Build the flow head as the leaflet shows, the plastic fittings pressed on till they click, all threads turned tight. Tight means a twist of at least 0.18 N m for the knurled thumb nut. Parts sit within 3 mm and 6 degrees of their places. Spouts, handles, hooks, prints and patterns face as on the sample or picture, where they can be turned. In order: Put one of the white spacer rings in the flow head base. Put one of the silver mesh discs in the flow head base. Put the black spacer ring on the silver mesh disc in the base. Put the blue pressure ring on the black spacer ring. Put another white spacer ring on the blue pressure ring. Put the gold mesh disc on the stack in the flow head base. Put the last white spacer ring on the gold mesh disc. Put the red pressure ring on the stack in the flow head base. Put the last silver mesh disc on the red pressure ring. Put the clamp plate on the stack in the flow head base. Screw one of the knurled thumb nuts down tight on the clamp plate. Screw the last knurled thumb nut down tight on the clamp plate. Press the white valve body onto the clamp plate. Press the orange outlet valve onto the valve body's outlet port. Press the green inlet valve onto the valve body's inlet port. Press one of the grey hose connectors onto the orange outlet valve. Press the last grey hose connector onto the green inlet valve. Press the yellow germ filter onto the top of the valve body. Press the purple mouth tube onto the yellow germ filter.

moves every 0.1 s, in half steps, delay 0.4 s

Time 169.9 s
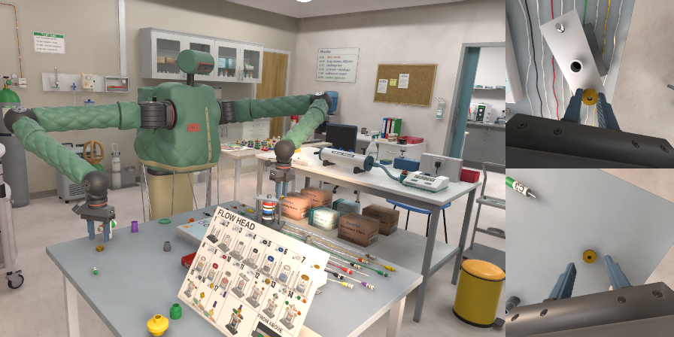C513 R363649563500600500403501523050e262551627 L535625640500600500586500551025e588523746

hold
hold
L499498504500482500511
L499498504500462500500e496500487
L499498504500432500500
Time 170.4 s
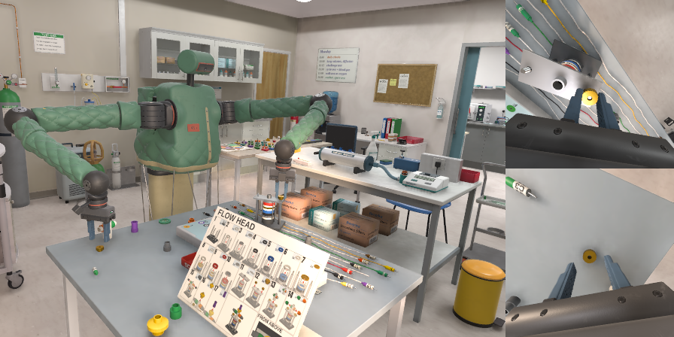C513 R363649563500600500403501523050e262551627 L535625640500600500599500485025e588525746

L499496504500408500500e496496489
L499498504500396500500
L500496502500394500500e495498485
L500498502500394500500e495494485
L500498502500394500500
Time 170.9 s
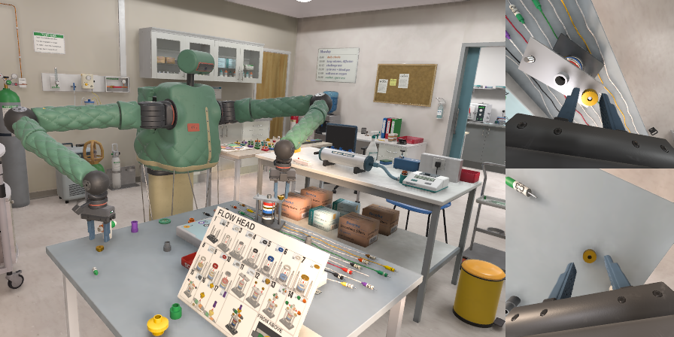C513 R363649563500600500403501523050e262550627 L534625640500600500600500504036e588524746

L500498502500392500500e494496487
L501498504500394500500
L501496504500392500500e493492484
L499496504500394500500
L500496502500392500500e493490484
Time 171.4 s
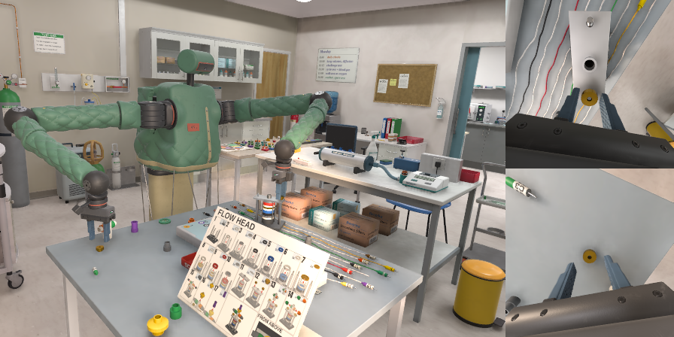C513 R363649563500600500403501523050e262550627 L534625640500600500544500590036e587522745

L500500502500394500500
L502496502500394500500e493494484
L501498504500392500500
L499496504500392500500e493492484
L499498504500394500500
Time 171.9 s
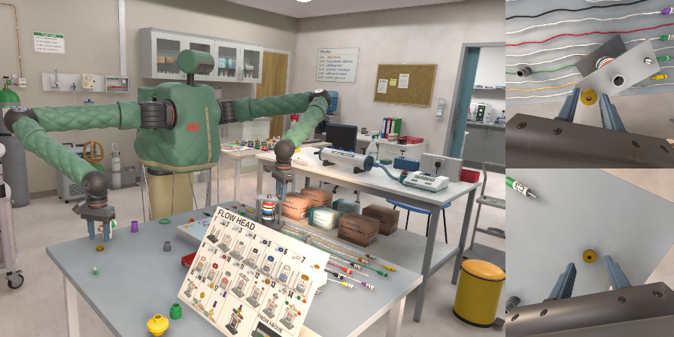C513 R363649563500600500403500523050e262551627 L534625640500600500449500586036e586519744

L500496502500394500500e491490482
L499498504500394500500
L500496502500396500500e491490482
L500498502500394500500
L500496502500394500500e489486482
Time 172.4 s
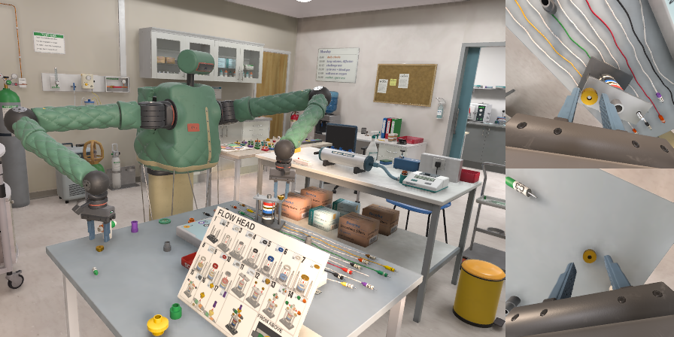C513 R363649563500600500403501523050e262551627 L534625640500600500400500503036e585516743

L501498504500394500500
L501496504500392500500e489488482
L499498504500394500500
L500496502500394500500e488486479
L500498502500396500500
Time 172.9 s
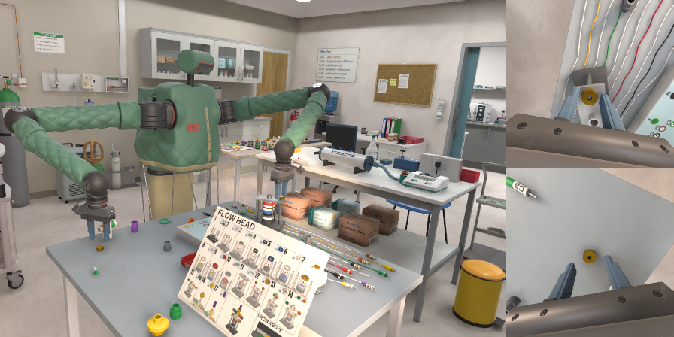C513 R363649563500600500403500523050e262551627 L534625640500600500443500418036e583511741

L500496502500394500500e486482479
L501498504500400500500
L501496504498436500500
L499498504498478500500
hold
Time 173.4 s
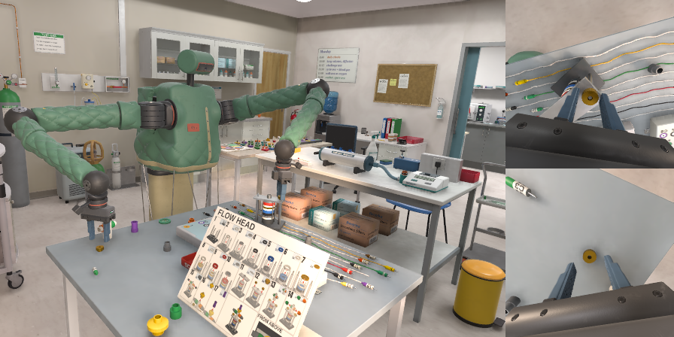C513 R363649563500600500403500523050e262551627 L534625640500600500537500407036e581506739

L500498502500502500477
hold
hold
hold
hold
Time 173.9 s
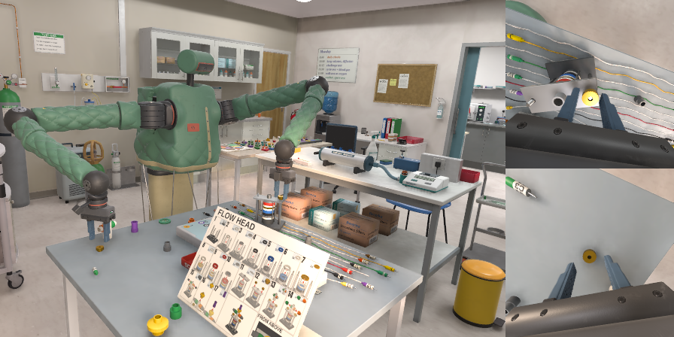C513 R363649563500600500403500523050e262551627 L534625640500600500577500436036e580503739

hold
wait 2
L499496504500542500500e501512492
L499496504500584500500
L499496504500602500500e509532496
L499496504500604500500
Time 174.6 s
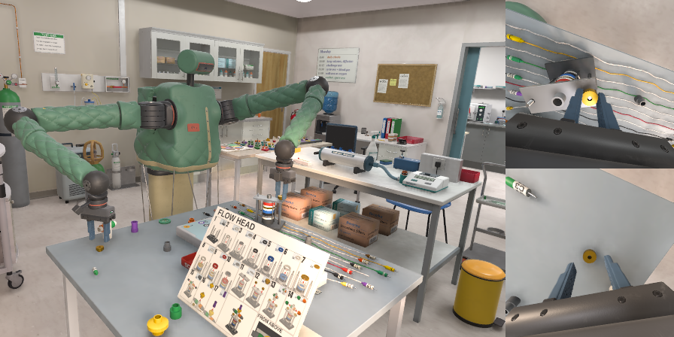C513 R363649563500600500403501523050e262551627 L535625640500600500576500435025e580503739

L499496504500604500500e507526495
L499496504500604500500
L499496504498604500500e505524495
L499496504498602500500
L499496504498604500500e503522494
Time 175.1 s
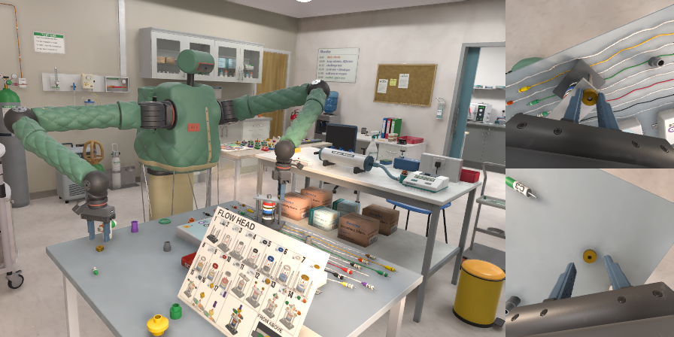C513 R364649563500600500403500523050e262551627 L535625640500600500508500400025e582508740

L499496504498604500500
L497496504498602500500e505522497
L497496504498600500500
L497496504500604502500e503520494
L499496504500604502500
